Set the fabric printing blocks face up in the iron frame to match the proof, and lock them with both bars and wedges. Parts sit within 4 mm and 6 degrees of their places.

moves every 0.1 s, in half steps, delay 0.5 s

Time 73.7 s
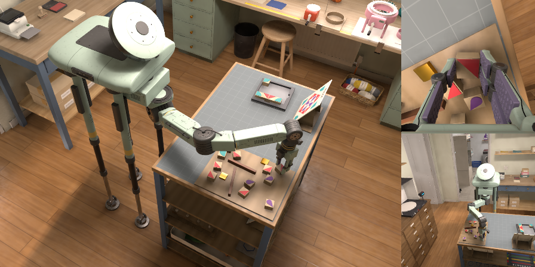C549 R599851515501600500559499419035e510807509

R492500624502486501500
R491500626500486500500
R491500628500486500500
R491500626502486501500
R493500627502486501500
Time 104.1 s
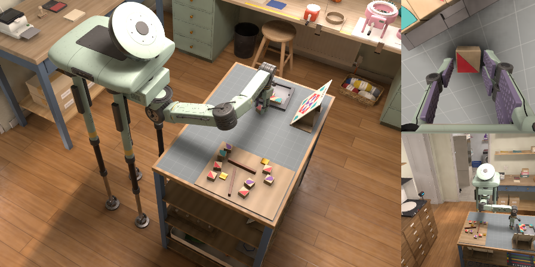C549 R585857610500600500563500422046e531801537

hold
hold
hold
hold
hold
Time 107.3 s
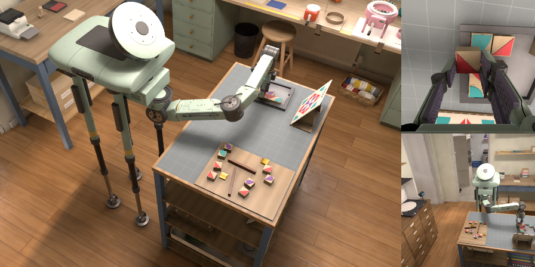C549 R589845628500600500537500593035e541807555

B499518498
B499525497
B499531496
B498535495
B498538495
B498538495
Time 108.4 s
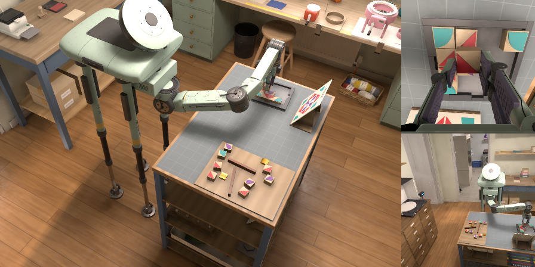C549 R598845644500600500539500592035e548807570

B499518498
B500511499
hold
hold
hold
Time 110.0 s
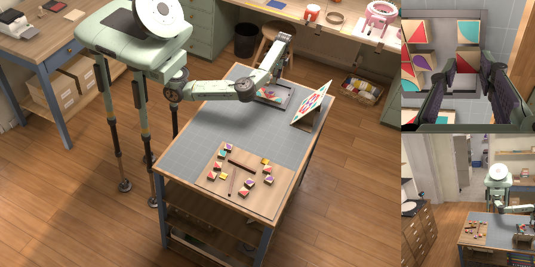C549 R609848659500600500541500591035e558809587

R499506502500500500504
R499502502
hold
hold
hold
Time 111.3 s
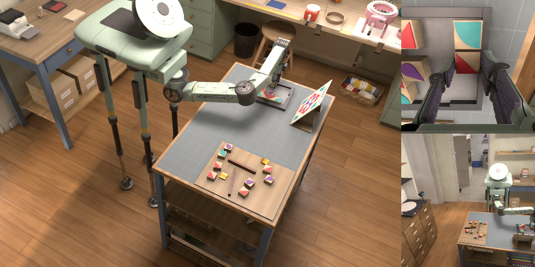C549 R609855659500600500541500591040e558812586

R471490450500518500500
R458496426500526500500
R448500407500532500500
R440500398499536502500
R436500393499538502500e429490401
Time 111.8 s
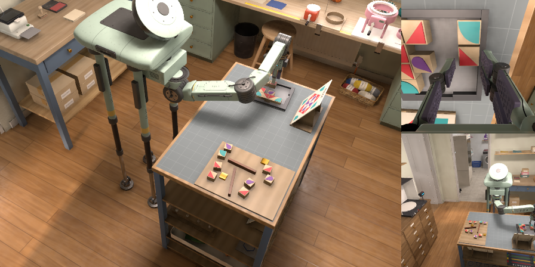C549 R608847658500600500543500590040e557807585

R435500390499540502500e409470402
R437500391499540502500e404472411
R438500393499538502500
R437500391499538502500
R437500391501538503500
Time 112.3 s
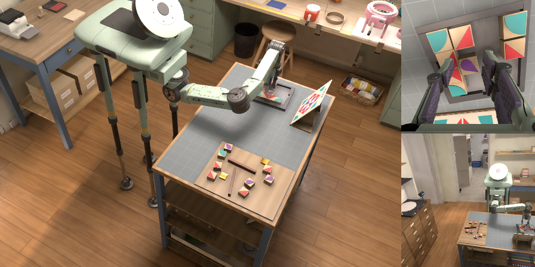C549 R597846638501600500563500577044e547806565

R436500393501540503500
R435500390499540502500
R438500393499538502500
R439500391499538502500
R437500391499538502500e381496481
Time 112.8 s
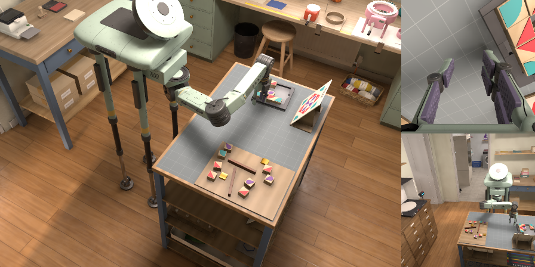C549 R578846606501600500588499547044e515803538

R435498390499540502500e374478496
R436498393499538502500e380484502
R439500396497536501500
R445502402497534501500
R453500418500530500500
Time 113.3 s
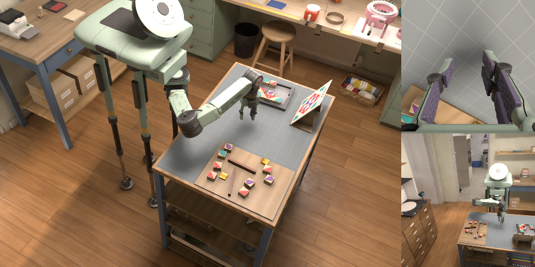C549 R560846577500600501599500512044e483805527

R466502441500522500500
R479506463499514502500
R491506484
hold
hold
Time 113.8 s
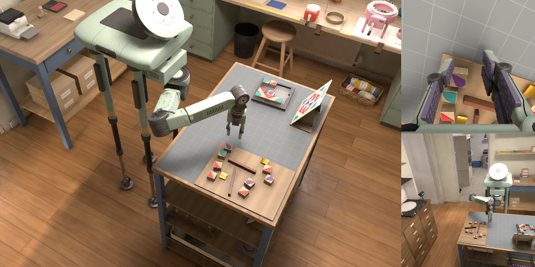C549 R545846552500600500598500481044e460805528

hold
R502512501
R501522503498500499500
R501528503
R499528502
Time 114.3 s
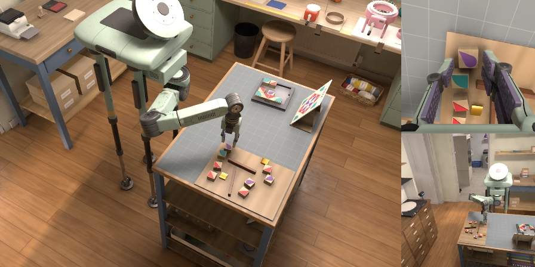C549 R540847542500600500595501470044e453806529

R500522500
R500516500
R500508500
R500504500
hold
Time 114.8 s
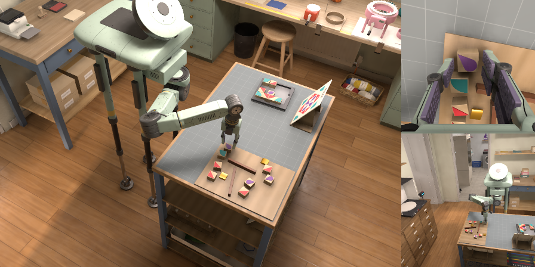C549 R540852543500600499595500470044e453809529

R500500500500500500487
hold
hold
hold
hold
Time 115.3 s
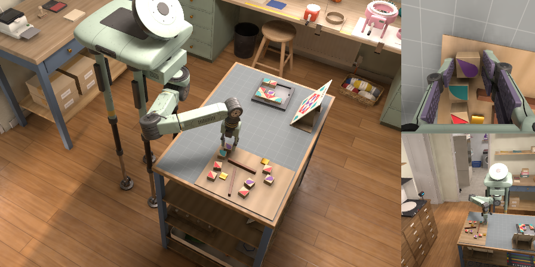C549 R540855543500600499595500470044e452810528

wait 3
R507494509
R519484524
R535466544500502500500
R552454563
R565462580500504500500
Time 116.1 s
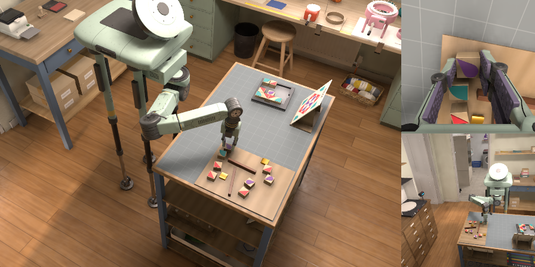C549 R540855543500600499595500470035e452810528

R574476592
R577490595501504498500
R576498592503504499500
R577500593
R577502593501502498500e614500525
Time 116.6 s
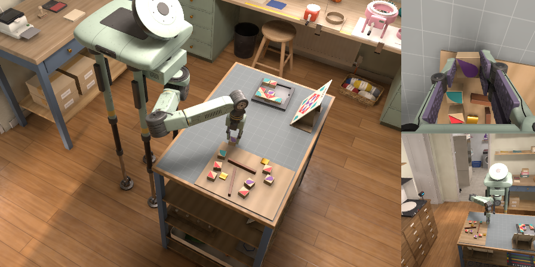C549 R547848551500600499595500469035e462804528

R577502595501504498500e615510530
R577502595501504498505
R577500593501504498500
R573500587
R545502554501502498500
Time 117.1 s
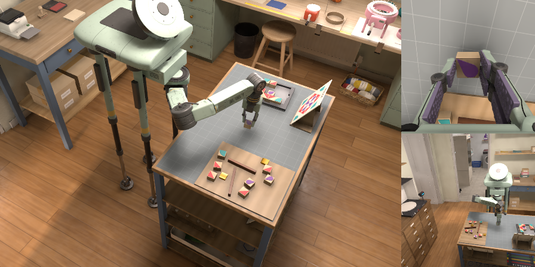C549 R568845577499600500594501466036e491795532

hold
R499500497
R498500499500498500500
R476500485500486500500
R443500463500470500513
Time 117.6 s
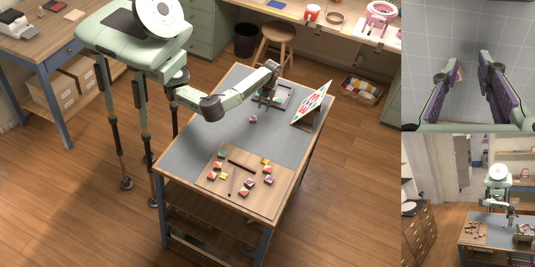C549 R590845603499600500593501463031e522794546

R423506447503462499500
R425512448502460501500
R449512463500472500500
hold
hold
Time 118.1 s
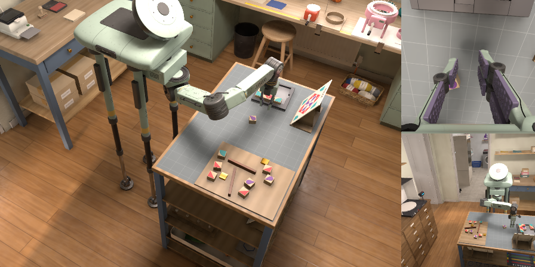C549 R588845603499600500594500466031e520795545

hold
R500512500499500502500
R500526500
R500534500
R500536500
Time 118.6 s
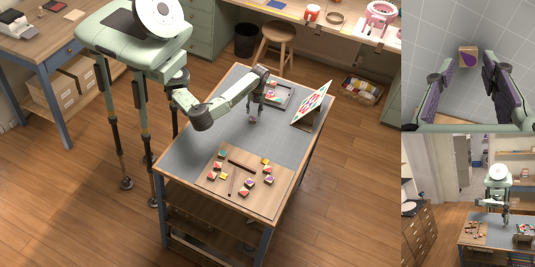C549 R573847593501600500600499492044e505800534

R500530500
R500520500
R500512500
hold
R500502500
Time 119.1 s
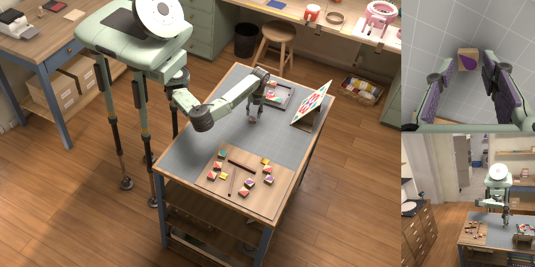C549 R573852593500600500600500492044e506802534

R500500500500500500487
hold
hold
hold
hold
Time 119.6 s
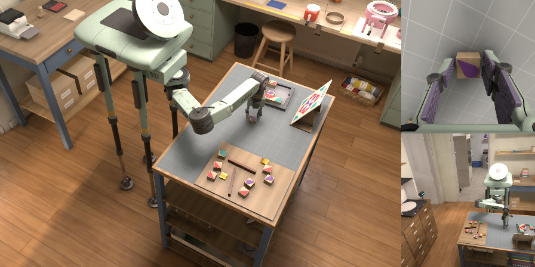C549 R573857593500600500600500492044e506804533

hold
R500500500500500500495
hold
hold
hold
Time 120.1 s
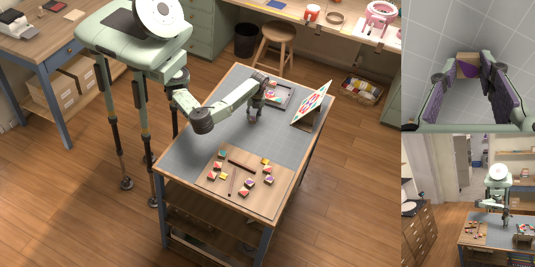C549 R573857593500600500600500492035e506804533

hold
R507490509500502500500
R519478519500504500500
R536460536500508500500
R552448552500512500500
R564456565500516500500
R572472572500518500500
R575488575500518500500
R577498576499518497500
R577502576499518497500
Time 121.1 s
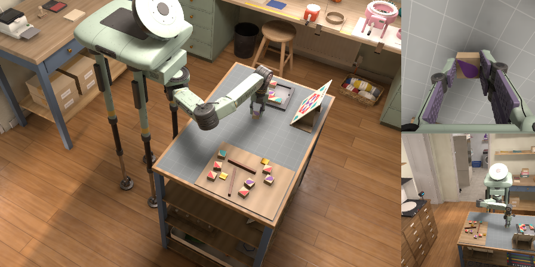C549 R581849600500600500599501486035e515799539

R577500576501518498500
R568502566501516498500
R558502559501514496500
R542502542501510498500
R526502524499506497500
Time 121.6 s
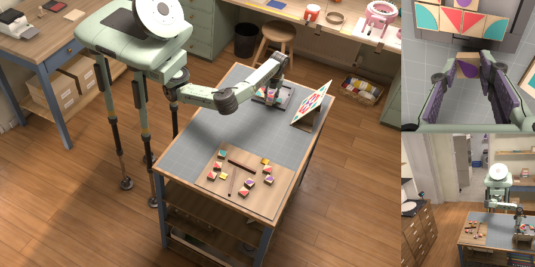C549 R601845621498600500595501470035e537795559

R511502510
R503500503
R501500498
hold
hold
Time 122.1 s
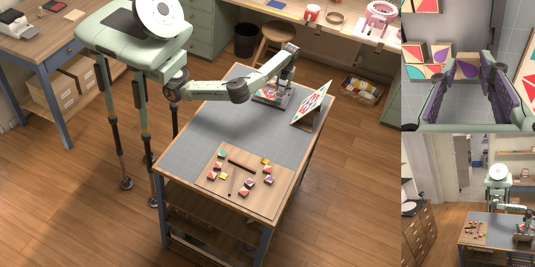C549 R614845634499600500591501460035e547796573

hold
R500510500
R500520500502500501500
R500528500
R500532500
R500528500
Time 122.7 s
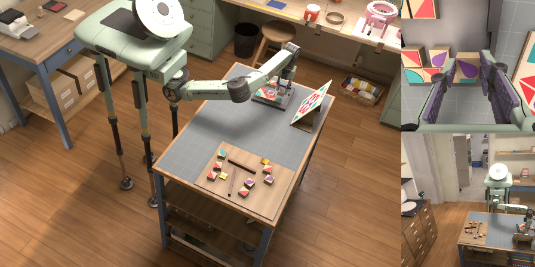C549 R615845634500600500591500459035e548796575

R498524499
R499516497
R501512498500500500510
R501506498500500500504
hold
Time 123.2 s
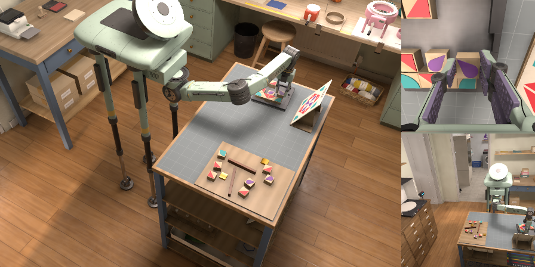C549 R615852634500600500591501459035e549799573

hold
hold
hold
hold
R500494500
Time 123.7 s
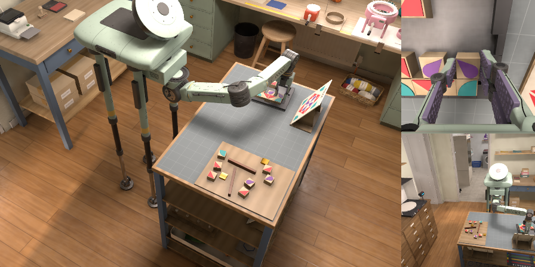C549 R615855634500600500591500459040e549801572

R498484499500502500500
R493468491500504500500
R483460475500508500500
R466464452500514500500
R450478431499522502504e452490437
R439490415499526502500
R430498403499530502500e424500414
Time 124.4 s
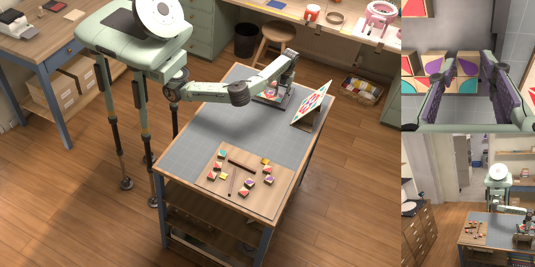C549 R614852633500600500591500458040e548799572

R426500397500532500500e419520410
R425500399500532500500e417522418
R427502400499532502500
R426500397499534502500
R428500398501532503500
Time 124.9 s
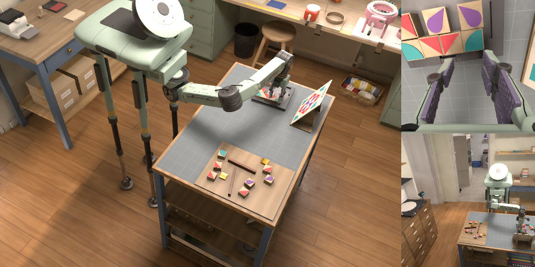C549 R603846617500600500582500443044e538796560

R426500397501532503500
R427502400499532502500
R426502397499532502500
R427500400499532502500
R428500398499532502500
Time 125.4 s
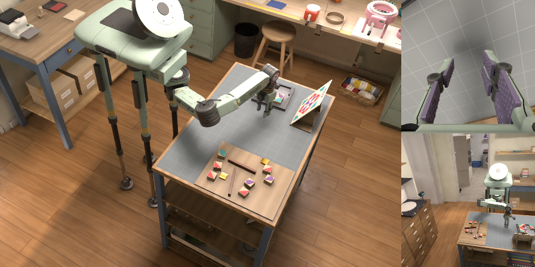C549 R582846589501600500561500421044e513798539

R427500400499532502500e397502498
R427500400499532502500e400496507
R426500397499532502500
R426500397499532502500
R426500397499532502500
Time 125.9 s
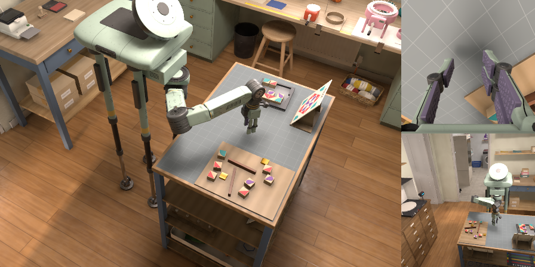C549 R562846562500600501534500406044e482800529

R428500403497530501500
R435500409497528501500
R446500424499524502500
R462504446500518500500
R477508469498510499500
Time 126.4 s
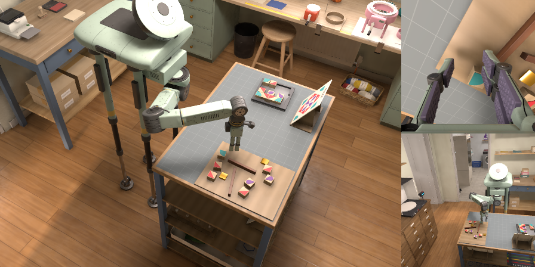C549 R541846532500600501502501400044e452802531

R490506486497504501500
hold
hold
hold
R500510500
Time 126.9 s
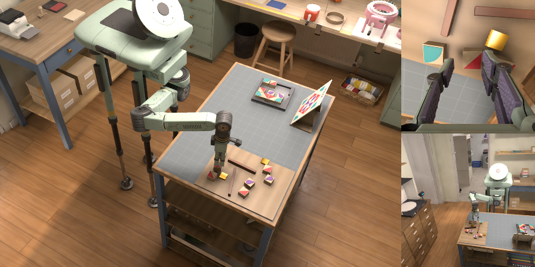C549 R527847514500600501482501402044e441804534

R501520503
R501528503
R500528500
R500524500
R500516500
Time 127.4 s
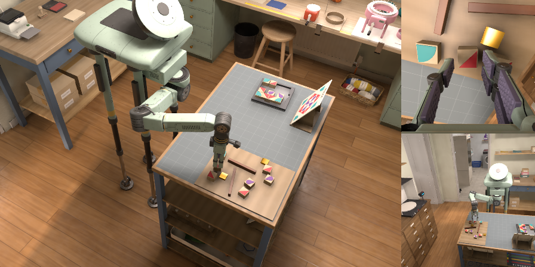C549 R527848514499600500482500402044e441804534

R500510500
R500504500
hold
R500500500500500500487
hold
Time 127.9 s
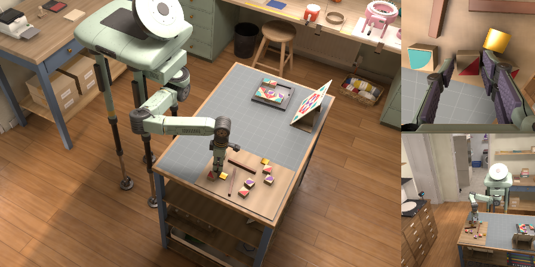C549 R527854514499600500482500402044e440807533

hold
hold
hold
hold
hold
hold
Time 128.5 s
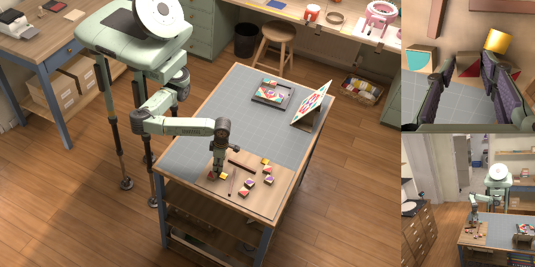C549 R527855514499600500482500402037e440808533

R500492500
R501482503
R509466512
R517456525
R531462549500502500500
R546476574500504500500
R560490593500506500500
R566496602502506501500
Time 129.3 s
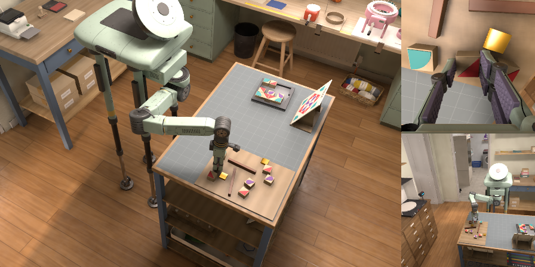C549 R527853514499600500482500402035e440807534

R568498607503504499500
R568500607503504499500e575480492
R570500609501506498500e590502485
R568502609500506500500e597502490
R570502609500506500500e605498497
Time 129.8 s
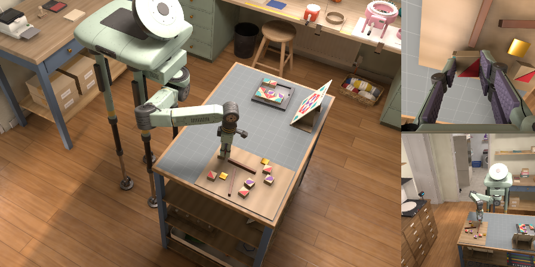C549 R537845529499600499479499402035e449799533

R568500607503506499500e611506503
R571500610503506499500e614502513
R569500605e615506522
R570498609501504498500e621510530
R568500607501506498500e612500542
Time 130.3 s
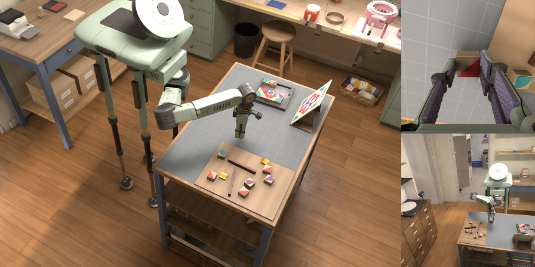C549 R558845562499600499474499403035e477795531

R568502607501506498500e603488556
R570500608501506498500e608504561
R570500608501506498500e608520566
R569500605501506498500e599512575
R569500605
